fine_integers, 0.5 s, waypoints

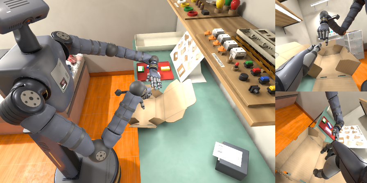R 492 23 979, 17 -2 -99, 12 99 0, 37, tips 15 11 125, 15 83 126, 7 44 74, -10 40 66, -21 39 60. L 538 203 921, -35 -55 -76, -20 84 -51, 28, tips 56 -104 74, 27 -144 97, 4 -150 106, -18 -145 97, -39 -122 87. Base. Camera 449 -629 1664, 2 74 -68, 100 -6 -4
49247,2310,97871,1777,29635,-192,3746,1494,1077,12454,1529,8273,12561,661,4373,7411,-953,4044,6626,-2125,3864,5965,53829,20329,92148,1363,-26180,7906,2787,5603,-10395,7409,2700,-14356,9674,430,-15008,10627,-1816,-14470,9744,-3948,-12174,8690,0,0,0

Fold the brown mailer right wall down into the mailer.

51453,2635,94730,5828,28234,-930,7197,1485,-1216,12264,1523,10606,12375,663,4374,7421,-964,4069,6628,-2104,3865,5978,53830,20312,92143,1363,-26182,7898,2783,5609,-10394,7406,2704,-14288,9730,430,-15334,10198,-1823,-14470,9744,-4046,-12384,8360,-2,0,4
